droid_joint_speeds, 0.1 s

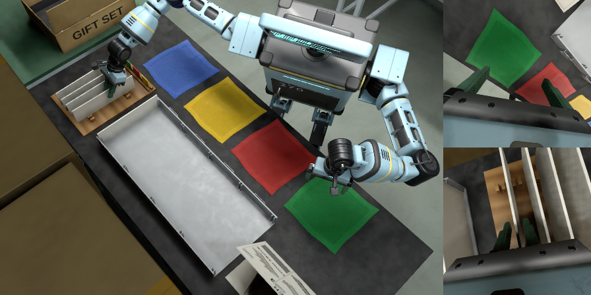R joints 73 113 -79 90 106 -33 4, 311 -766 63, 43 -23 -87, -48 -88 0, 26. L joints 108 35 -61 107 91 -115 70, 469 171 207, 0 0 -100, 0 -100 0, 110. Torso joints 422. Base. Camera 1140 69 1479, -46 -18 -87, -36 93 0

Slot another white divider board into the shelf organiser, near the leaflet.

[0.00, 0.00, 0.00, 0.00, 0.00, 0.00, 0.00, 1.00, 0.00, 0.00, 0.00, 0.00, 0.00, 0.00, 0.00, 0.00, 0.000, 0.000, 0.000, 0.00]
